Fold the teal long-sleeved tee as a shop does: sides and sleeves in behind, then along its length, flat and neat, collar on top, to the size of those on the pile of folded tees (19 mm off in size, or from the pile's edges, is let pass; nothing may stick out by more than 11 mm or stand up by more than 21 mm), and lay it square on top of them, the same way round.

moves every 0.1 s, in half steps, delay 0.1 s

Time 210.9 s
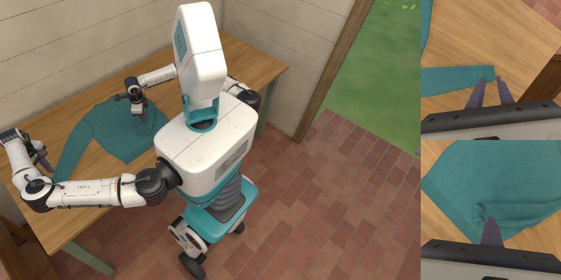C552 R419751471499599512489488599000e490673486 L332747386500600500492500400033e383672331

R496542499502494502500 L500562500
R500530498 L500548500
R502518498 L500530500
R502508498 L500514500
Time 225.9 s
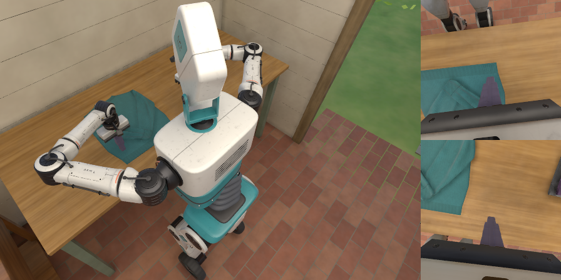C552 R477733502500600501567500574000e552667504 L402745425500600500433500426000e384669352

R474504474 L500502500
R459510458500502500500e454492503 L498506500500502500500
R451516449 L498508500
R449522447500502500500 L500510500500502500500
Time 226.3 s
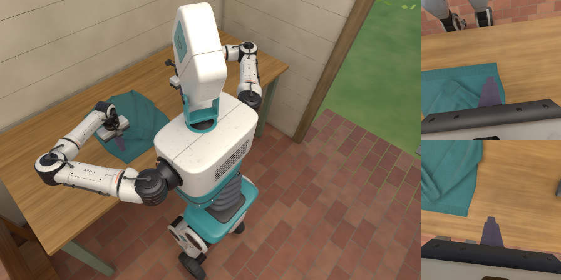C552 R469735494500600501568499573000e543666505 L402746425500600500432500427000e384670352

R449528447 L500514502500504500500
R452532451498502500500 L500516502
R452536453 L500518500
R452542453 L500522500
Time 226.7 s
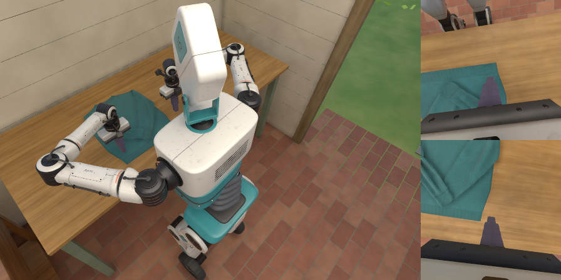C552 R458742482500600500569500572000e529669504 L402750425500600500431500428000e384671353

R454552455 L500526500
R466560467500500502500 L500532500
R481562483 L500534500
R493554495 L500532500
